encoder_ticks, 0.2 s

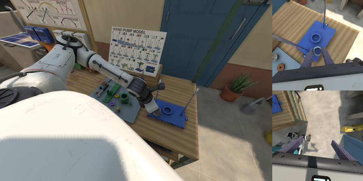R joints 145 74 -111 109 -64 115 -142, 337 -381 368, 0 0 -100, 0 -100 0, 128. L joints 90 62 -114 131 48 -53 57, 435 187 76, 44 -22 -87, -45 -89 0, 38. Torso joints 365. Base. Head 45 46. Camera 128 57 555, 50 49 -71, 70 -71 0
3701,2887,783,3290,1315,3357,437,128,3068,2752,751,3533,2590,1446,2694,38,365,0,0,2048,2557,2566

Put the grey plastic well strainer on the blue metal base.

3701,2887,783,3290,1316,3357,437,128,3052,2638,811,3513,2575,1316,2898,0,364,0,0,2048,2556,2566
